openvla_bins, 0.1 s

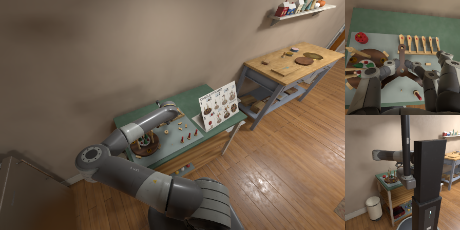R -79 22 999, -22 16 96, 88 -40 26, 8, tips 0 -18 175, 30 95 176, 0 14 177, -30 98 175. Base. Camera 953, 0 -68 -73

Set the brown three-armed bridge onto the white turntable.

114 129 117 128 128 128 0 128 128 128 128 128 128 128 128 128 128 128 128 128 128 128
